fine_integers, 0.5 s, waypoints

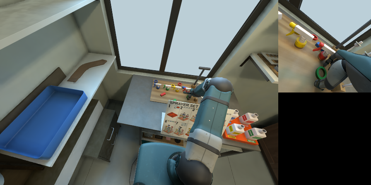R 690 -188 22, 0 0 -100, 95 -31 0, 34, tips 16 13 124, 16 80 125, 6 43 74. Base. Camera 13 187 855, 60 11 -79, 19 -98 0
69048,-18768,2242,25365,18472,35,3359,1551,1287,12434,1552,7957,12535,626,4336,7425,0,0,0

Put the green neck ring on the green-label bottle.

68946,-18758,1933,25374,18460,23,1023,1546,2092,12454,1518,6927,12558,650,4340,7444,0,-1,0
